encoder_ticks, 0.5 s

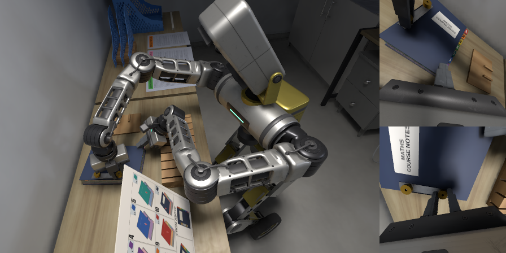R joints 112 17 -118 71 -63 78 141, 534 -101 54, 0 -1 -100, -100 9 0, 23. L joints 92 -9 -95 96 -135 80 -72, 423 -187 52, 67 -29 -69, -16 -96 25, 0. Torso joints 241. Base. Camera 470 391 728, -29 -61 -74, -88 47 -5
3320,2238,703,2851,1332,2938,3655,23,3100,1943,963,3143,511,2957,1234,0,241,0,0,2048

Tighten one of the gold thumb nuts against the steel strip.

3323,2236,697,2851,1338,2935,3726,33,3098,1944,962,3142,513,2955,1232,0,241,0,0,2048
